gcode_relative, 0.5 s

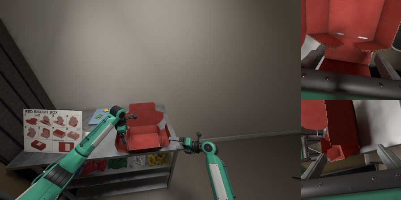R 546 -215 945, 54 72 -44, 0 -52 -85, 110. L 633 112 965, 3 -9 -100, -100 -1 -3, 108. Base. Camera 144 -10 1545, 85 -9 -52, -11 -99 0

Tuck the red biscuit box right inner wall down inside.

T1 G91 G1 X100.1 Y4.3 Z-7.9 A6.5 B-0.2 C0.2 S109.6
T2 G91 G1 X4.9 Y0.2 Z-23.9 A0.1 B0.5 C2.5 S107.5
